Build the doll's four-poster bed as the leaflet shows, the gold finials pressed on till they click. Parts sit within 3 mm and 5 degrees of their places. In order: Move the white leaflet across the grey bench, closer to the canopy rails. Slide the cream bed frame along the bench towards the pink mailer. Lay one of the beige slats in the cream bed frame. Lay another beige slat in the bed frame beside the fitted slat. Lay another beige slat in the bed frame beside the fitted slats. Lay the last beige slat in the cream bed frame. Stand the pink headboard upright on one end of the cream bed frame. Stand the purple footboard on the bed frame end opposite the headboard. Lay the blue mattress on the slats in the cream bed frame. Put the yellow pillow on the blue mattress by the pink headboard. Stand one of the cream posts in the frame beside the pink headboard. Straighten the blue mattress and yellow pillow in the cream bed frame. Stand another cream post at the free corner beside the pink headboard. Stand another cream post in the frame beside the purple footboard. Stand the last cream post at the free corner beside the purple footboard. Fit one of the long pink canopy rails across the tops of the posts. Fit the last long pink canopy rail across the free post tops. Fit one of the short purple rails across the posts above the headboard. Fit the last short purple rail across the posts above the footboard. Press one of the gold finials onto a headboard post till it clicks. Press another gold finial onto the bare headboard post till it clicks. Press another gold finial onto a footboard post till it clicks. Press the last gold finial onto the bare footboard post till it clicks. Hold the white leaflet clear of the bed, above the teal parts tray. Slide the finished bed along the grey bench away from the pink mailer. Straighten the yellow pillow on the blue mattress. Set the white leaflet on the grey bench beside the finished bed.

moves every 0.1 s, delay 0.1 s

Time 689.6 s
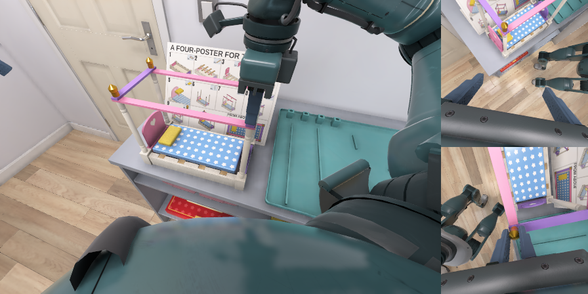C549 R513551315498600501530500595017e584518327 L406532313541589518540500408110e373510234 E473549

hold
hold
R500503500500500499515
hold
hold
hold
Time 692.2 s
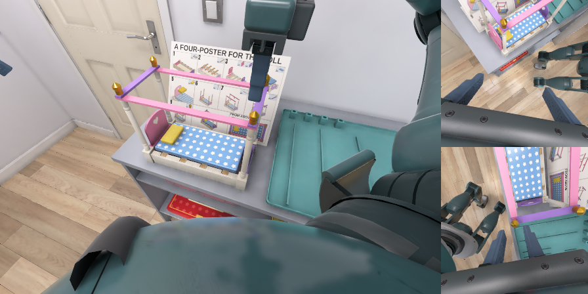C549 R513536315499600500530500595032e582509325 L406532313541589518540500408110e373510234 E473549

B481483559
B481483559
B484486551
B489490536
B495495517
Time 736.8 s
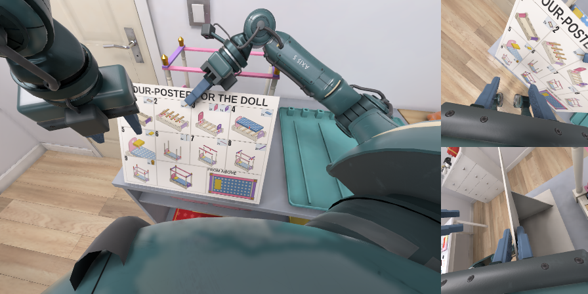C549 R477559341428564475514550586016e577559327 L450551307487594533594500535054e395487250 E473549

hold
hold
hold
hold
R505492502
R512483505
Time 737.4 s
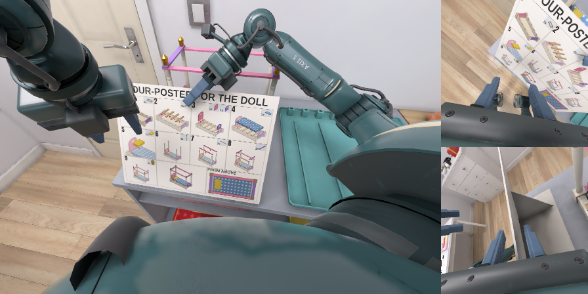C549 R477559341428564475514550585035e577559327 L450551307487594533594500535054e395487250 E473549

R521474512
R527469518500500500503
R530470521
R529475515500500500510
R520482488
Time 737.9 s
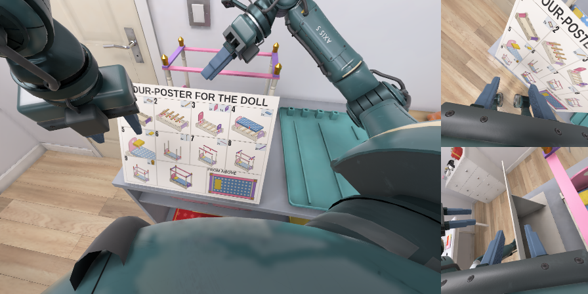C549 R491543349427564475514550586046e581551327 L450551307488594533594500535054e395487250 E473549

R510486461500500500507
R503490447
R501492445500500500506
R500493448
R499493452
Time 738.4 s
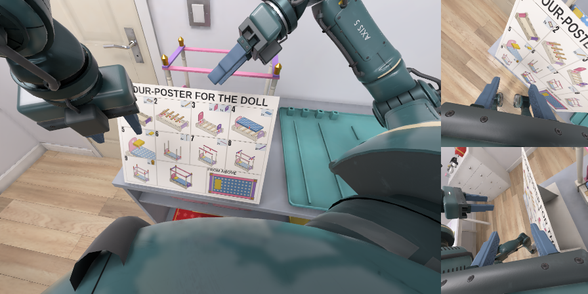C549 R494538327428565475515549586059e590548322 L450551307488594533594500535054e395487250 E473549

R499493464
R500493478
R500495490
hold
hold
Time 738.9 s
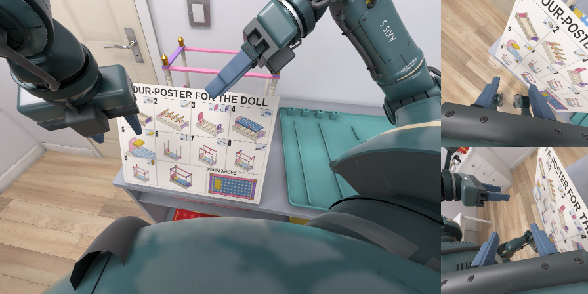C549 R494535314428565475515550586059e593546321 L450551307488594533594500535054e395487250 E473549

hold
hold
hold
hold
hold
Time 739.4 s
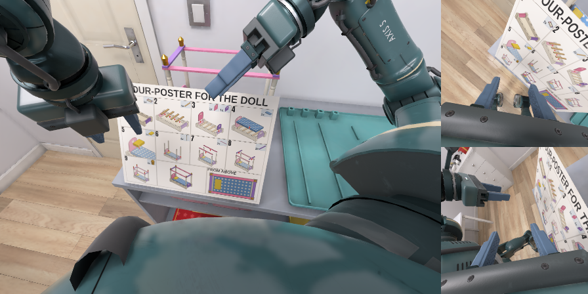C549 R494535314428564475515550586059e593546321 L450551307487594533594500535054e395487250 E473549

hold
hold
hold
hold
hold
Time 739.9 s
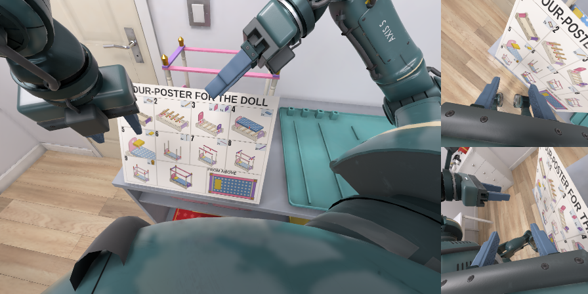C549 R494535314428564475515550586059e593546321 L450551307487594533594500535054e395487250 E473549

done
